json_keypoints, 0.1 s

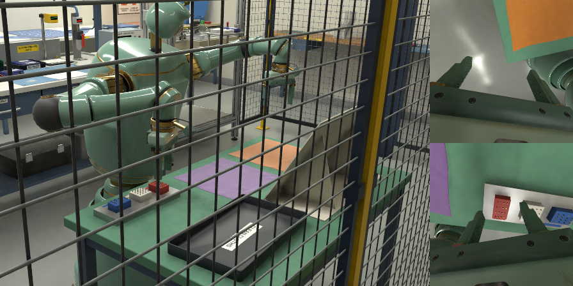R 401 -351 85, -1 0 -100, 22 -98 0, 64. L 469 348 148, 0 0 -100, -61 -80 0, 100. Base. Camera 1130 -1452 615, -43 84 -32, 88 47 3
{"right": {"points": [402.8, -350.6, 205.4, 392.1, -310.0, 85.4, 410.3, -392.0, 85.4]}, "left": {"points": [469.4, 348.1, 267.6, 433.0, 300.6, 147.5, 505.8, 396.1, 147.7]}, "base": [0.0, 0.0, 0.000]}

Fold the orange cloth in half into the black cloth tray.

{"right": {"points": [418.2, -298.2, 207.2, 403.4, -260.9, 87.1, 432.1, -336.6, 87.4]}, "left": {"points": [481.9, 338.4, 261.7, 442.3, 299.8, 141.6, 521.0, 377.8, 141.7]}, "base": [0.1, 0.1, 0.000]}
